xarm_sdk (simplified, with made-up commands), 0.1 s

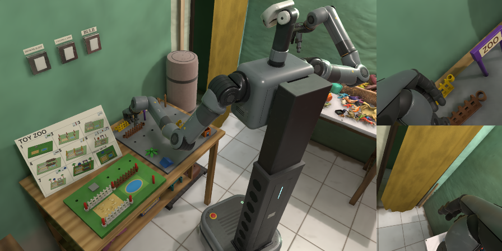R 360 -451 485, 0 -1 -100, 92 -39 0, 96, tips 17 -13 122, 29 106 123, 6 107 125, -18 107 121. L 571 461 99, -1 0 -100, -95 -30 1, 19, tips 17 -29 123, 25 -65 125, 6 -65 124, -13 -41 66. Base. Camera -659 781 1107, 67 -38 -64, -47 -88 3
right.set_servo_cartesian([360.3, -451.3, 484.8, 179.9, 0.4, 67.2])
right.set_gripper_position(850)
right.move_thumb(16.9, -12.7, 121.9)
right.move_index(29.1, 106.0, 123.5)
right.move_middle(5.6, 107.0, 124.6)
right.move_ring(-18.0, 106.8, 121.1)
left.set_servo_cartesian([571.3, 461.2, 99.1, 179.6, 0.2, -72.4])
left.set_gripper_position(170)
left.move_thumb(16.7, -29.1, 123.3)
left.move_index(25.1, -65.0, 124.6)
left.move_middle(5.6, -64.5, 124.2)
left.move_ring(-13.1, -40.6, 66.5)
base.move(0.0, 0.0, 0.0)

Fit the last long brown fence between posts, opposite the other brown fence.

right.set_servo_cartesian([359.5, -451.3, 485.0, 179.9, 0.4, 67.2])
right.move_thumb(16.8, -12.7, 121.9)
left.set_servo_cartesian([573.3, 460.3, 92.0, 179.9, 0.1, -72.4])
left.set_gripper_position(172)
left.move_thumb(16.6, -29.2, 123.3)
left.move_index(25.4, -65.3, 124.6)
left.move_middle(5.6, -65.2, 124.5)
left.move_ring(-13.3, -40.5, 66.6)
base.move(0.0, 0.1, 0.0)
